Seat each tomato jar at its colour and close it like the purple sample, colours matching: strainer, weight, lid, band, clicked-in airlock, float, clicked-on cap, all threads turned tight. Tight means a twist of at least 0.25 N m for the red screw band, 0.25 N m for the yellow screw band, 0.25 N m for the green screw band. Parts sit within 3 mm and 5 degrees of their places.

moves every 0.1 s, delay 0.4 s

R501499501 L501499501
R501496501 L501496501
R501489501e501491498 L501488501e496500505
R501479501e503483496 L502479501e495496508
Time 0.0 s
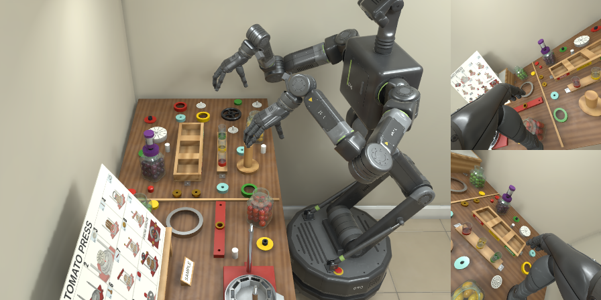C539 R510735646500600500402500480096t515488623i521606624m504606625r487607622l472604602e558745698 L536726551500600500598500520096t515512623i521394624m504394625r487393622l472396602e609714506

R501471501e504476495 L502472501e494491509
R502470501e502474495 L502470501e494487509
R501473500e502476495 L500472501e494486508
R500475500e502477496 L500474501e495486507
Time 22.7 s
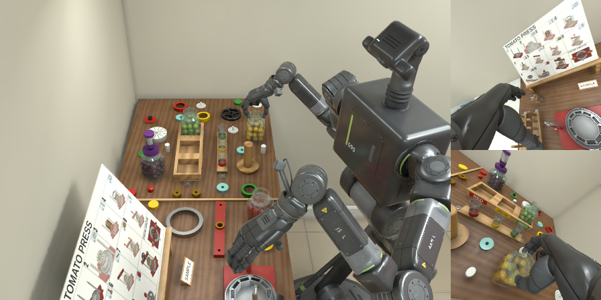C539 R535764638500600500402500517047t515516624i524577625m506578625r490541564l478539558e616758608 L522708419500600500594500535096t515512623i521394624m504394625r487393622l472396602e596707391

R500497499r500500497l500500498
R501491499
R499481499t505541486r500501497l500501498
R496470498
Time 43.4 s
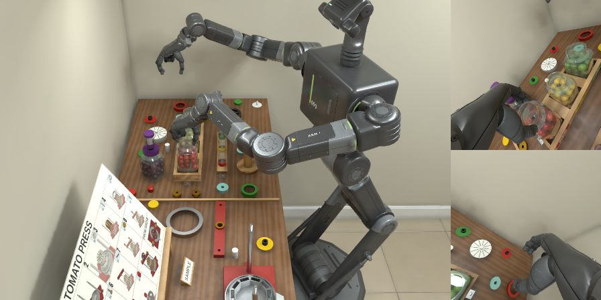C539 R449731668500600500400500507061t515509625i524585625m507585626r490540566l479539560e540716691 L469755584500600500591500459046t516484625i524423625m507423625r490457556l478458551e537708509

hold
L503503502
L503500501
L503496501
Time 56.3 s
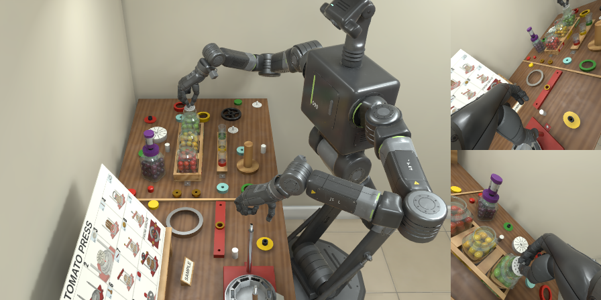C539 R468752641500600500402500479000t515538624i523552626m506554625r490541562l478539556e551734687 L527743482500600500591501458060t515491624i524415625m506415625r490460566l479461559e618696437

hold
R501501499
R501503498
R501505498
R500507499
R500510500
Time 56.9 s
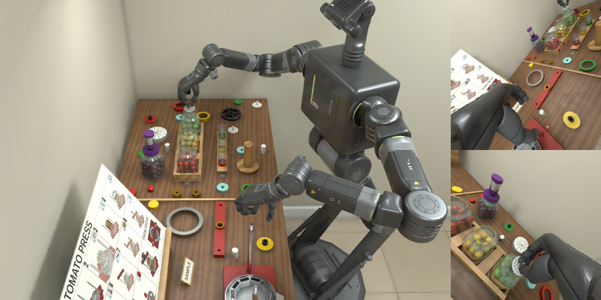C539 R468753641500600500402500479000t515538624i523552626m506554625r490541562l478539556e552734687 L527742482500600500591501458060t515491624i524415625m506415625r490460566l479461559e618696437

R500512500
R500511500
R500509500t501502500m500499500r500500499
Rt500501500i500499500m500499500
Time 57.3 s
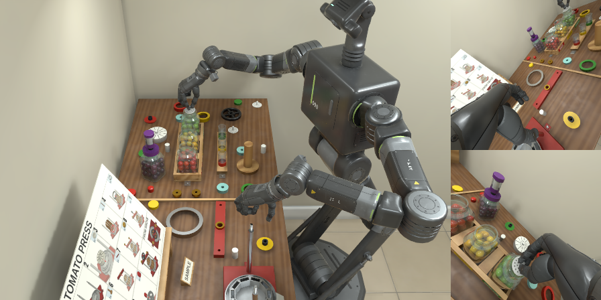C539 R468755641500600500402500479000t515538624i523552626m506554625r490541562l478539556e552735686 L527742482500600500591501458060t515491624i524415625m506415625r490460566l479461559e618696437

R501500499t500499500i500501500m500501500r500500501
R500498499i500501500r500500501
Rt500498500i500502500m500502500
Rt500497500i500503500m500503500
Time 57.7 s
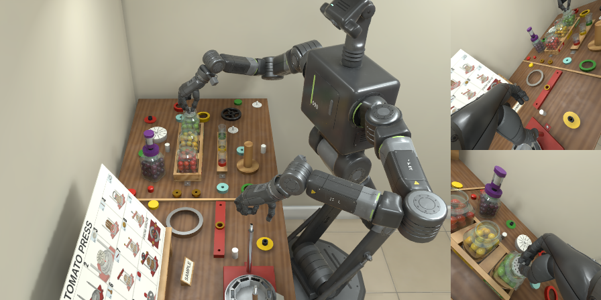C539 R468759641500600500402500479000t515538624i523552626m506554625r490541562l478539556e554737686 L527742482500600500591501458060t515491624i524415625m506415625r490460566l479461559e618696437

Rt500496500i499505500m500505500
Rt500498500i500507500r500500501l500500501
Rm500502500r500500502l500500502
R500496500
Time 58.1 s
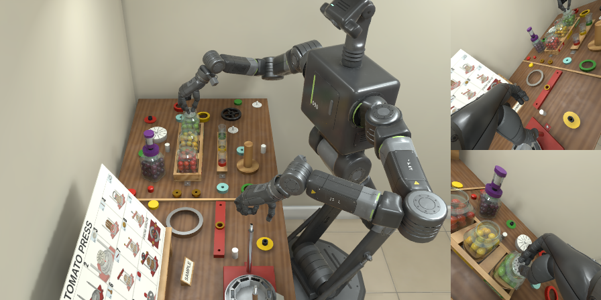C539 R468759641500600500402500479004t515536624i523553626m506556625r490541563l478539556e554737686 L527742482500600500591501458060t515491624i524415625m506415625r490460566l479461559e618696437

R500488500i501502500r500500502l501500502
R502481500500499500500t500496500i500505499m500504500
R506480501500496500500
R513484503500494500500i500503500
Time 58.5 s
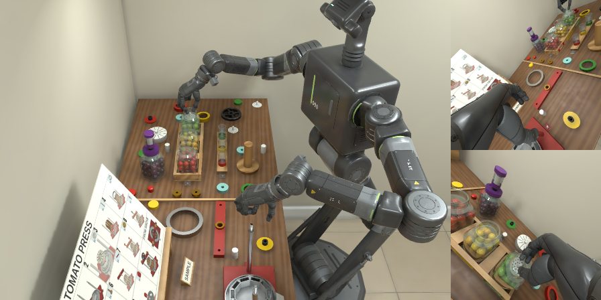C539 R468759641500600500402500479011t515533624i523559626m506560625r490541564l478539558e554737686 L527742482500600500591501458060t515491624i524415625m506415625r490460566l479461559e618696437

R525494507500492500500
R536505510500491500500
R544515512500491500500
R547521512500492500500
